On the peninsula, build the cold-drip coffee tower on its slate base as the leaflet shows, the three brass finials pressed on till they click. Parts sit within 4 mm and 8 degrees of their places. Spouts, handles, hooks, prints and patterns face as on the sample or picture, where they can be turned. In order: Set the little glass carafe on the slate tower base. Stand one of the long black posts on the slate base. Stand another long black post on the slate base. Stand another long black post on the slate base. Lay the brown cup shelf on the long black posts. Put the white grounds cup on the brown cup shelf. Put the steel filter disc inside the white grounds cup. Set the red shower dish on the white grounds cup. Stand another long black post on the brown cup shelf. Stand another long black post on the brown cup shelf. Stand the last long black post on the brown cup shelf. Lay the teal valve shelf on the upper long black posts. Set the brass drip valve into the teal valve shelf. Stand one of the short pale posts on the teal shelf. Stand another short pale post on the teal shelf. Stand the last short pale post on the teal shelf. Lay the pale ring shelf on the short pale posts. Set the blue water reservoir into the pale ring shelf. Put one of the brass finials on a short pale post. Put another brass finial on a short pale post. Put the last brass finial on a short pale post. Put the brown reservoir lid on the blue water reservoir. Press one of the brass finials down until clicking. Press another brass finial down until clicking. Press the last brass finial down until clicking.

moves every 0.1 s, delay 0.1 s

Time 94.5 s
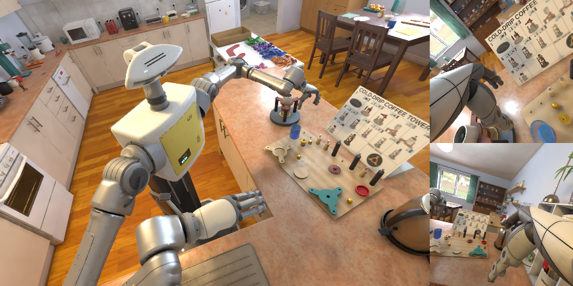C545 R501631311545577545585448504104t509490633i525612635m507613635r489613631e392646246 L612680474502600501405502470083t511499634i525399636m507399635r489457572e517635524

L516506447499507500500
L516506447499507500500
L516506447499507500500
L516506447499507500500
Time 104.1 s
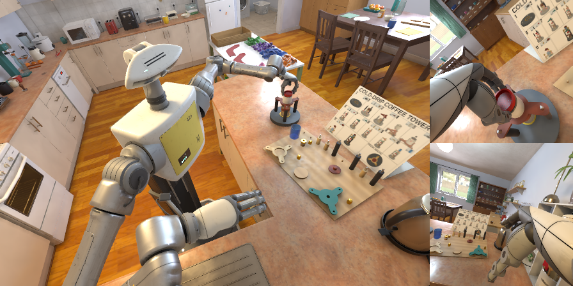C545 R501631311545577545585448504104t509490633i525612635m507613635r489613631e392646246 L596684521499600500403499476048t513483634i526419636m507418635r489453560e485632535

L499505499t501482497m499509498
L499504499t501482497
Lt501482497
Lt501482497
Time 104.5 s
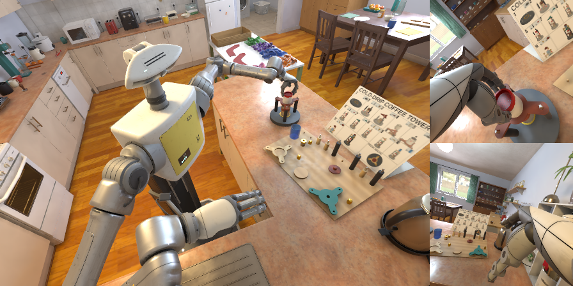C545 R501631311545577545585448504104t509490633i525612635m507613635r489613631e392646246 L596686520499600500403499476048t513483634i526419636m506419635r489453560e485634535

Lt501482497
Lt501482497
Lt500491499i500505499m500504499
L498499501t500499500i500500501m500501500
Lt500501500i500499500m500499500
L499499500
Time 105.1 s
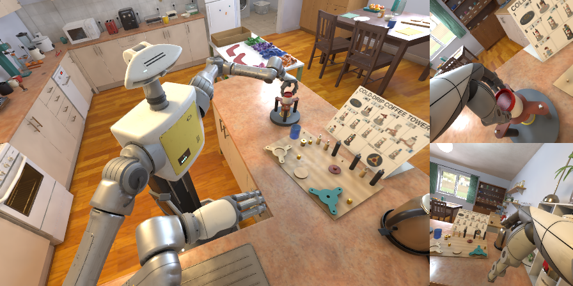C545 R501631311545577546585448504104t509490633i525612635m507613635r489613631e392646246 L596686520499600500403499476049t513484634i526418636m506418635r489453560e485634535

Lt500501500i500499500m500499500
Li500499500m500499500
Lt499504500i500495500m500494500
L498497500t499507500i500491500m500491500r500502505
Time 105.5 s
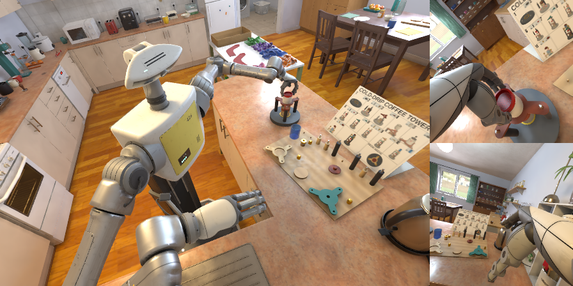C545 R501631311545577545585448504104t509490633i525612635m507613635r489613631e392646246 L596686521499600500403499476053t513485634i526416636m506416635r489453560e485634535

L498494500t499505500
L499489499t500502500r500501506e500494501
L500483497r500501506e503490501
L501477494r500501505e505488501
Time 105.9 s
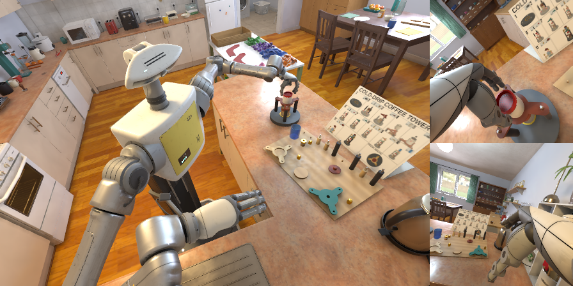C545 R501631311545577545585448504104t509490633i525612635m507613635r489613631e392646246 L596683520499600500403499476067t512491634i526408636m506408635r489455566e485633535

L505478486r500502504e510489500
L510483475500501500500r500501502e518490498
L516490465500503500500e525490496
L520496457500504499500e531487494
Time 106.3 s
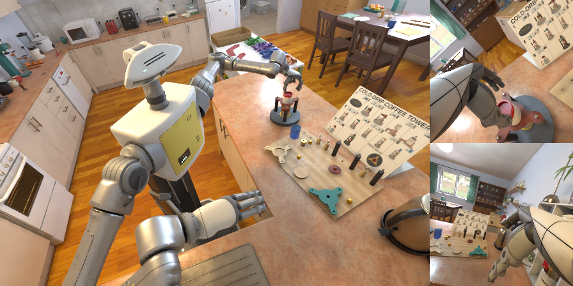C545 R501631311545577545585448504104t509490633i525612635m507613635r489613631e392646246 L600676513499600500403499477067t512490634i526408636m506408635r489457571e489628535

L521501452500504499500e534486492
L522503450499505500500e537487489
L522504450499505500500e540486486
L522505450499505499500
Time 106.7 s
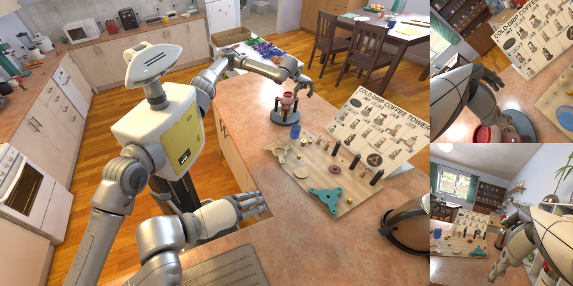C545 R501631311545577545585448504104t509490633i525612635m507613635r489613631e392645246 L611677490499600500401499484067t512490634i526408636m506408635r489457571e508621530

L521505451500505499500
L521505452499504500500
L522505452499504500500
L522506450499505499500
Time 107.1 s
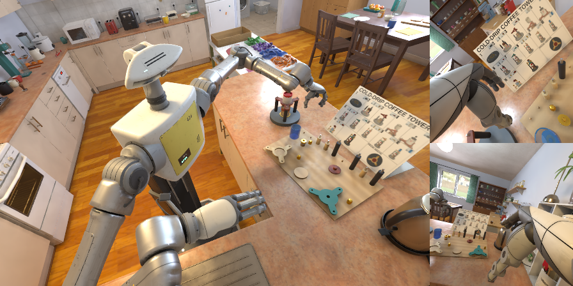C545 R501631311545577545585448504104t509490633i525612635m507613635r489613631e392646246 L619680472499600501401499489067t512490634i526408636m506408635r489457571e520619524

L522506450499505499500
L522506449499505499500
L522506449500505499500
L521506450500505499500
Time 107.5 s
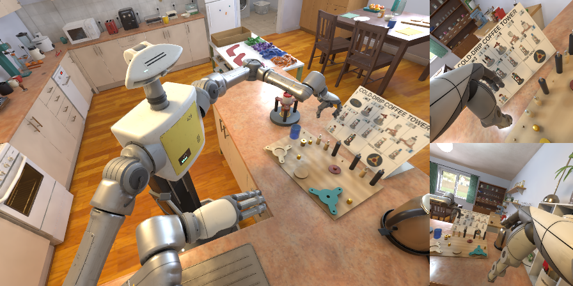C545 R501631311545577545585448504104t509490633i525612635m507613635r489613631e392645246 L629682451499600500400499496067t512490634i526408636m506408635r489457571e535634512

L521506451499505499500
L522505451499505499500
L522506451500505500500
L522506451500505499500
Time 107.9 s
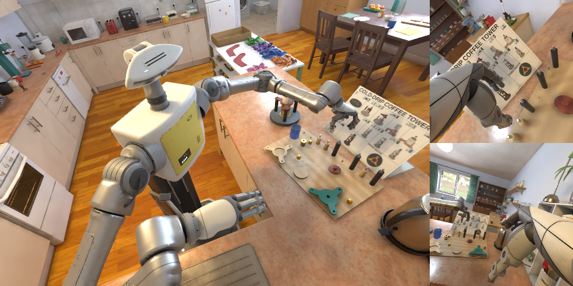C545 R501631311545577545585448504104t509490633i525612635m507613635r489613631e392645246 L639685429499600500400499504067t512490634i526408636m506408635r489457571e548644495

L522506451500504499500
L522506451499504499500
L521506452499505499500
L521507452500505499500
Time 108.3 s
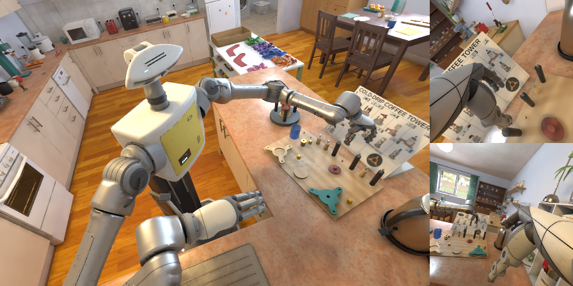C545 R501631311545577545585448504104t509490633i525612635m507613635r489613631e392645246 L649688408499600500401499510067t512490634i526408636m506408635r489457571e559649475

L522508453500504499500
L522509454499504499500
L519509458499504499500
L516510465500503499500
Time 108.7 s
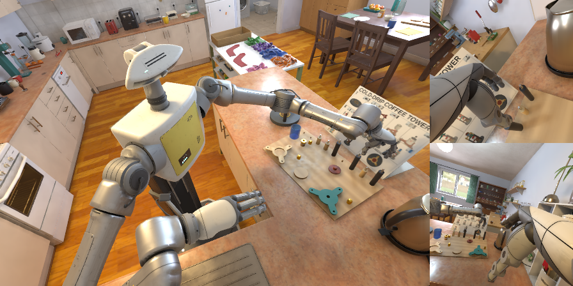C545 R501631311545577545585448504104t509490633i525612635m507613635r489613631e392645246 L658692388499600500401499517067t512490634i526408636m506408635r489457571e565650453

L512509475
L508508484
L504506492499500499500
L501503499
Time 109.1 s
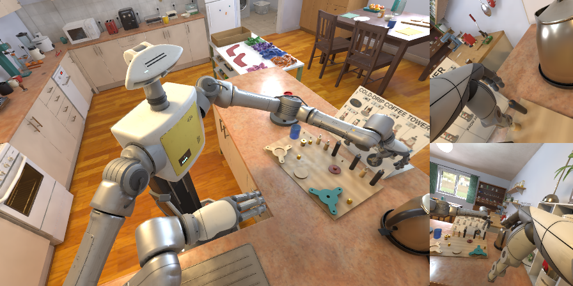C545 R501631310545577546585448504104t509490633i525612635m507613635r489613631e392645246 L663695377499600501402499519067t512490634i526408636m506408635r489457571e567648436

hold
hold
hold
L499507501t501496500i500502499m500503500
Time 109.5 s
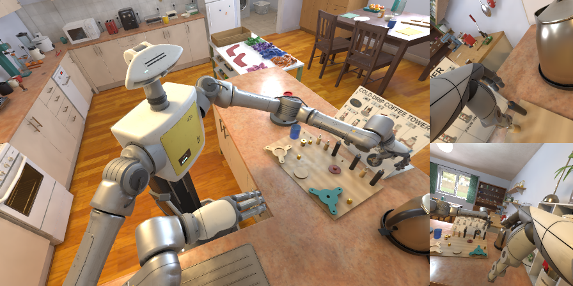C545 R501631311545577546585448504104t509490633i525612635m507613635r489613631e392646246 L664696377500600500402500519067t512490634i526408636m506408635r489457571e567648435

L498514501t501493500i500505499m500507500
L498518502t502490500i500508500m500510500e497505496
L498518502t502489500i500510500m500511500
L498516502t502490500i500511500m500511500
